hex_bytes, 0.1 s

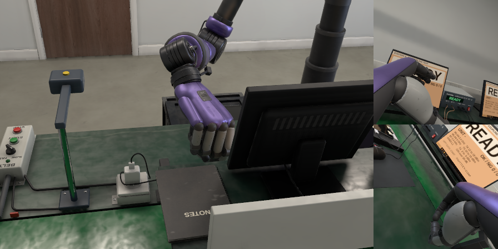R 91 740 890, -4 96 -28, 62 -19 -76, 0, tips 26 66 196, 31 95 200, 11 79 109, -17 76 98, -39 74 89. L 847 467 1035, -75 39 -53, -38 41 83, 168, tips 26 18 216, 37 -182 218, 7 -183 219, -22 -184 213, -49 -181 180. Camera 780, 2 56 83, 100 -3 0

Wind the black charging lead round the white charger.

81A80B7FD800800800FFF7F47FA80A800800800800800800800800800800800800800800800800800800000800800800800800800800800800800800800800800800
